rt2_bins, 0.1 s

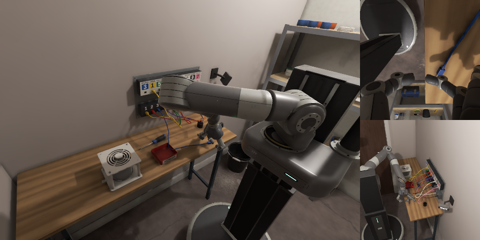R -45 -339 861, -28 4 -96, -12 -99 0, 23, tips 0 -24 158, 30 125 157, 0 22 160, -30 125 157. Base. Camera 661 139 1562, -54 -64 -55, -79 61 7

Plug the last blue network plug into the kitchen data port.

0 127 119 128 125 139 125 217 128 128 128 128 128 128 128 128 128 128 128 128 128 128 128
